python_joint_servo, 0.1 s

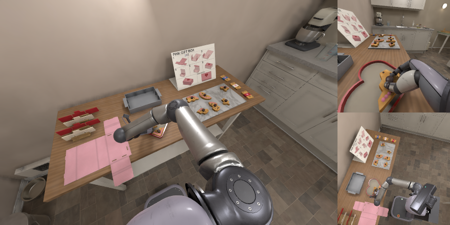R joints 85 9 62 85 61 111 31, 506 -80 71, 63 -31 -71, -44 -90 1, 8, tips 13 25 104, 13 53 105, 6 38 54, -8 36 48. Torso joints 847. Base. Camera 120 -33 663, 56 -26 -79, -42 -91 0
arm.servo_j([1.478, 0.153, 1.082, 1.479, 1.072, 1.942, 0.549])
arm.gripper.move(0.008)
arm.move_thumb(0.013, 0.025, 0.104)
arm.move_index(0.013, 0.053, 0.105)
arm.move_middle(0.006, 0.038, 0.054)
arm.move_ring(-0.008, 0.036, 0.048)
torso.move(0.847)
base.move(0.000, 0.000, 0.000)

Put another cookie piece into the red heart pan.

arm.servo_j([1.476, 0.149, 1.077, 1.477, 1.072, 1.940, 0.548])
arm.gripper.move(0.000)
arm.move_thumb(0.014, 0.033, 0.102)
arm.move_index(0.014, 0.045, 0.103)
arm.move_middle(0.006, 0.037, 0.054)
arm.move_ring(-0.008, 0.035, 0.048)
